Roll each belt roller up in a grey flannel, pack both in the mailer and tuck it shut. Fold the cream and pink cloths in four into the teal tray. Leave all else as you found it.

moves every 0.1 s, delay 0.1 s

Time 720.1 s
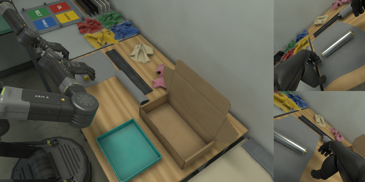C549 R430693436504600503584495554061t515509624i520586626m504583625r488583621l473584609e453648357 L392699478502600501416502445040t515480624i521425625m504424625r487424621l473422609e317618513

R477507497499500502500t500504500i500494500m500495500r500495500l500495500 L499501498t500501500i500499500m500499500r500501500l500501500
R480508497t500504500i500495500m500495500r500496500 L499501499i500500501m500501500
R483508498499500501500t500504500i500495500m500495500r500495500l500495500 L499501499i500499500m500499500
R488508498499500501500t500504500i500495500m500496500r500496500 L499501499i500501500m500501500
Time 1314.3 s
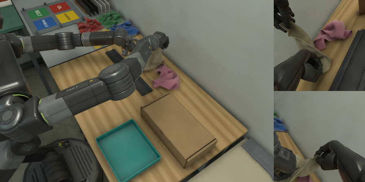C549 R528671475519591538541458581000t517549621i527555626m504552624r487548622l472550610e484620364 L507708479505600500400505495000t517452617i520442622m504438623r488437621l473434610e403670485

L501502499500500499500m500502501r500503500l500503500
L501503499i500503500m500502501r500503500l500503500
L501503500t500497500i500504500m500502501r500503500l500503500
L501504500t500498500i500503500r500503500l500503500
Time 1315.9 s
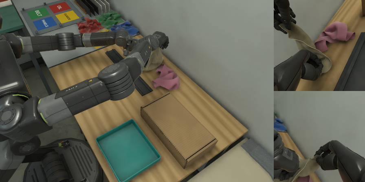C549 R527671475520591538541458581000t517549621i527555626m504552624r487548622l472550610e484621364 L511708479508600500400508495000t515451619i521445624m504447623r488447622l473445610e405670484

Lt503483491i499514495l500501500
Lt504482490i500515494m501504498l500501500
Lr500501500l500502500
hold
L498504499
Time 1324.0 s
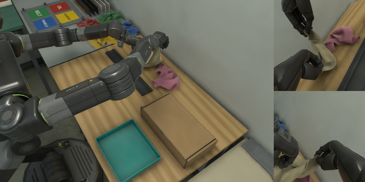C549 R527671475519591538541458581000t517549621i527555626m504552624r487548622l472550610e484620364 L505696484513599501401513491000t516450620i522445624m504448623r488448622l473447610e398668491

hold
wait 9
R498496497 L497493502500500499500
R497493494500501500500 L495487504500499497500
R495490491501502499500 L492480506501498496500
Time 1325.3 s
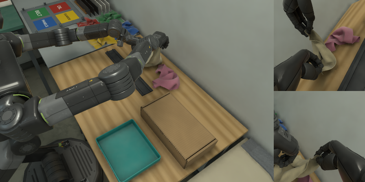C549 R527669474520591538542458580000t517549621i527555626m504552625r487548622l472550610e484619363 L504694485515599501402515490000t516450620i522445624m504448623r488448622l473447610e397668492

R494489490 L490478507501498496500
R494487489501501500500 L489474509501499495500
R494486489501502500500 L489473509500499495500
R494485487 L489471509500498494500
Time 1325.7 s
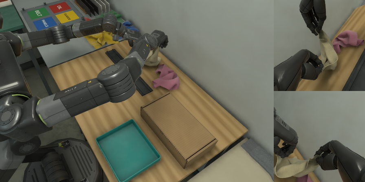C549 R525665470521590539543456579000t517549621i527555626m504552625r487548622l472550610e485616358 L500684489521598503403522488000t516450620i523445624m504448623r488448622l473447610e392666496

R493485487501502499500 L489470507501498494500e489492510
R492484487501502499500 L488470505501498494500e489491510
R491485486501502500500 L488471503501498495500
R489486486501502500500 L488472500501497495500
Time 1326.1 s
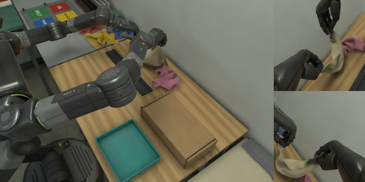C549 R523659465523589539545455577000t517549621i527555626m504552625r487548622l472550610e485613351 L496672492530595505406530486000t516450620i523445624m504448623r488448622l473447610e387663500

R488484486501503499500 L488471498501497494500
R485483484501503499500 L485469496501498493500
R483483483501502499500e498491482 L482469495501498493500
R481483482502502499500e498492482 L481470494501497494500
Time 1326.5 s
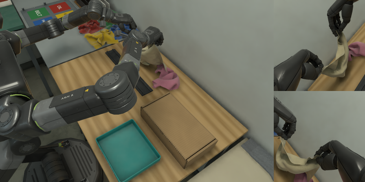C549 R517652459526588540547452574000t517549621i527555626m504552625r487548622l472550610e485610343 L490659491538592508410539483000t516450620i523445624m504448623r488448622l473447610e383662503

R481484482502502499500e497491482 L481471492501497494500
R480485483501502499500e497492483 L480474492501498495500
R480487483501502499500 L480479491501499496500
R480489483501503500500 L480483491501498497500
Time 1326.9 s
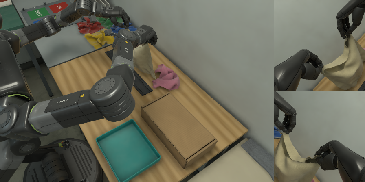C549 R509646451529586541549450571000t517549621i527555626m504552625r487548622l472550610e484608335 L483649488545589510414546480000t516450620i523445624m504448623r488448622l473447610e379660505

R479490483501503500500 L480486489501498497500
R477491483 L479488487501499497500
R475491482501502499500e495493486 L477489486500499498500
R475492482501502499500 L476489485500499498500
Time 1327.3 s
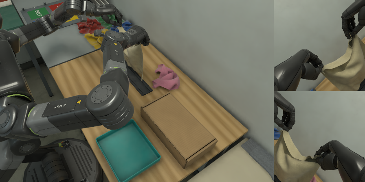C549 R500643444531586542551448569000t517549621i527555626m504552625r487548622l472550610e483606329 L474644483549587512416550479000t516450620i523445624m504448623r488448622l473447610e375659507

R476493483500502499500 L477490485r500501500
R478493485500502500500 L479491486501499499500
R481495486500502500500 L482492487501499499500e494494503
R485495489 L485494490500500499500
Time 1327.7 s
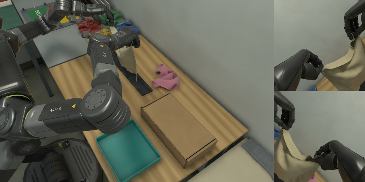C549 R491640438533585541553447567000t517549621i527555626m504552625r487548622l472550610e481604324 L466640477550585514418552478000t516450620i523445624m504448623r488449622l473447610e373658508

R488496492500501500500 L489496493500500499500
R493498495500501500500 L494498496
L498498498
hold
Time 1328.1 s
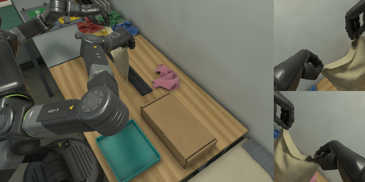C549 R488639436533585541553447566000t517549621i527555626m504552625r487548622l472550610e481603323 L463639476551585514418553478000t516450620i523445624m504448623r488449622l473447610e372657509

hold
hold
hold
hold
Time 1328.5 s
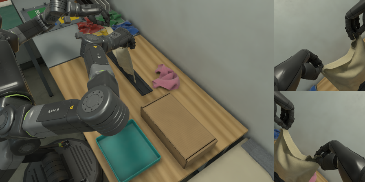C549 R488639436533585541553447566000t517549621i527555626m504552625r487548622l472550610e481603323 L463639475551585514418553478000t516450620i523445624m504448623r488449622l473447610e372657509

hold
hold
hold
hold
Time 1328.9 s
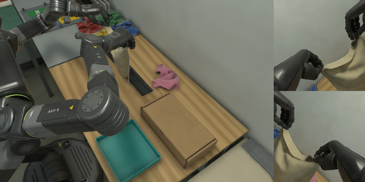C549 R488639436533585541553447566000t517549621i527555626m504552625r487548622l472550610e481603323 L463639475551585514418553478000t516450620i523445624m504448623r488449622l473447610e372657509

hold
hold
hold
hold
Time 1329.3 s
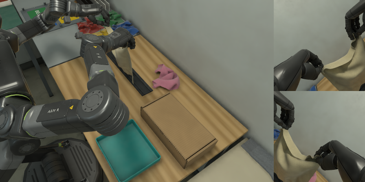C549 R488639436533585541553447566000t517549621i527555626m504552625r487548622l472550610e481603323 L463639475551585514418553478000t516450620i523445624m504448623r488449622l473447610e372657509

hold
hold
hold
hold
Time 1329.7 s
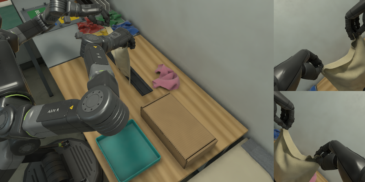C549 R488639436533585541553447566000t517549621i527555626m504552625r487548622l472550610e481603323 L463639475551585514418553478000t516450620i523445624m504448623r488449622l473447610e372657509

hold
hold
hold
hold
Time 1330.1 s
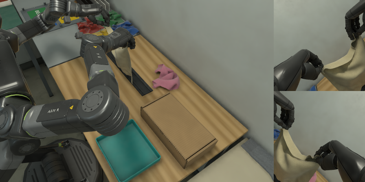C549 R488639436533585541553447566000t517549621i527555626m504552625r487548622l472550610e481603323 L463639475551585514418553478000t516450620i523445624m504448623r488449622l473447610e372657509

hold
hold
hold
hold
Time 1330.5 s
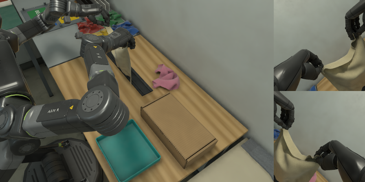C549 R488639436533585541553447566000t517549621i527555626m504552625r487548622l472550610e481603323 L463639475551585514418553478000t516450620i523445624m504448623r488449622l473447610e372657509

hold
hold
hold
hold
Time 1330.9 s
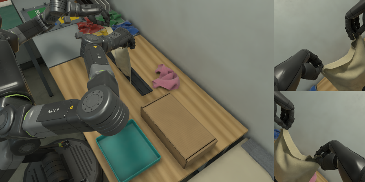C549 R488639436533585541553447566000t517549621i527555626m504552625r487548622l472550610e481603323 L463639475551585514418553478000t516450620i523445624m504448623r488449622l473447610e372657509

hold
hold
hold
hold
hold
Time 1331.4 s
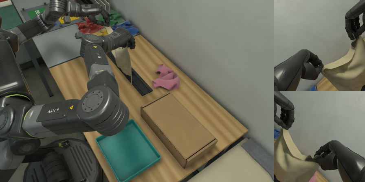C549 R488639436533585541553447566000t517549621i527555626m504552625r487548622l472550610e481603323 L463639475551585514418553478000t516450620i523445624m504448623r488449622l473447610e372657509

hold
hold
hold
hold
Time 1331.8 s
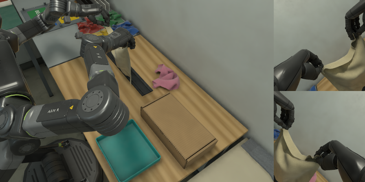C549 R488639436533585541553447566000t517549621i527555626m504552625r487548622l472550610e481603323 L463639475551585514418553478000t516450620i523445624m504448623r488449622l473447610e372657509

hold
hold
hold
hold
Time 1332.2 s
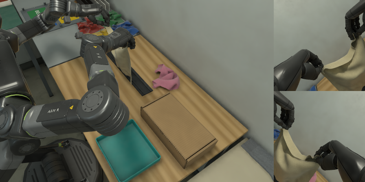C549 R488639436533585541553447566000t517549621i527555626m504552625r487548622l472550610e481603323 L463639475551585514418553478000t516450620i523445624m504448623r488449622l473447610e372657509

hold
hold
hold
hold
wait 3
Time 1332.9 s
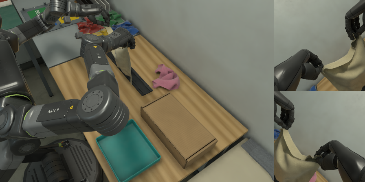C549 R488639436533585541553447566000t517549621i527555626m504552625r487548622l472550610e481603323 L463639475551585514418553478000t516450620i523445624m504448623r488449622l473447610e372657509

hold
hold
hold
hold
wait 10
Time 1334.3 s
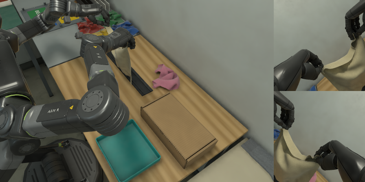C549 R488639436533585541553447566000t517549621i527555626m504552625r487548622l472550610e481603323 L463639475551585514418553478000t516450620i523445624m504448623r488449622l473447610e372657509

hold
hold
hold
hold
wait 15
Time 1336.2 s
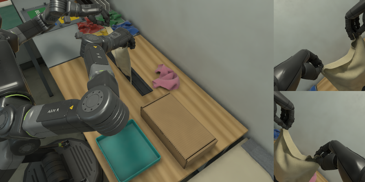C549 R488639436533585541553447566000t517549621i527555626m504552625r487548622l472550610e481603323 L463639475551585514418553478000t516450620i523445624m504448623r488449622l473447610e372657509

hold
hold
hold
hold
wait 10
